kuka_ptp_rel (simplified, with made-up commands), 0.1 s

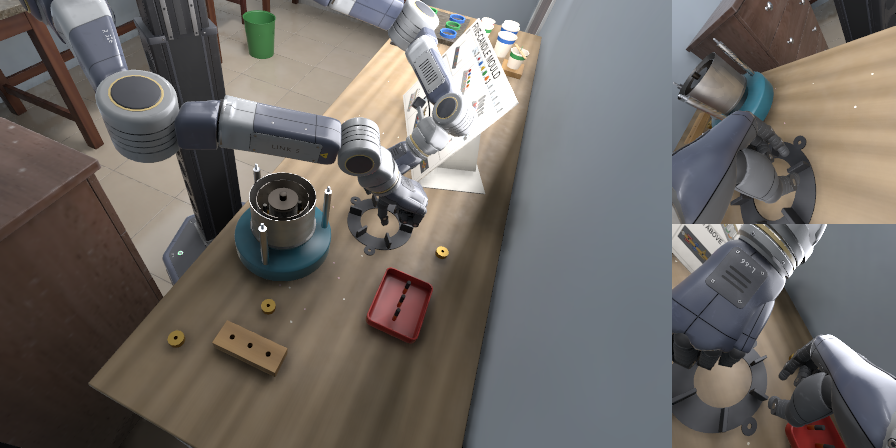R joints -9 77 -90 48 89 -45 -15, 543 192 89, 0 -1 -100, 36 93 -1, 13, tips 15 27 125, 15 66 126, 6 44 74, -10 40 66, -21 39 60. L joints 58 68 -93 76 106 -84 -97, 430 242 51, 0 0 -100, 37 93 0, 13, tips 15 -27 125, 15 -66 125, 6 -44 74, -10 -40 66, -22 -39 60. Torso joints 587. Base. Camera 847 -221 649, -48 41 -77, 55 83 10

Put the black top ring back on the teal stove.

R: PTP_REL {A1 -0.82, A2 -0.83, A3 -0.65, A4 -1.71, A5 0.99, A6 1.19, A7 -1.31}
R: GRIP(13.1)
L: GRIP(13.6)
